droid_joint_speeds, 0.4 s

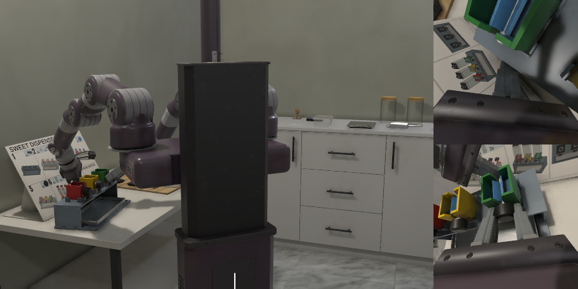R joints -21 75 23 41 -86 -38 -109, 604 162 118, 30 76 -58, 82 -51 -26, 31. L joints 17 76 30 22 43 43 26, 659 266 78, 39 -36 -84, -85 19 -48, 0. Torso joints 782. Base. Camera -1245 463 592, 91 -36 -19, -37 -93 -1

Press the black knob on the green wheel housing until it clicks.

[0.00, 0.01, -0.01, 0.00, -0.02, 0.00, 0.02, 0.49, 0.00, -0.01, 0.01, 0.00, 0.00, 0.00, 0.00, 1.00, 0.000, 0.000, 0.000, 0.000]
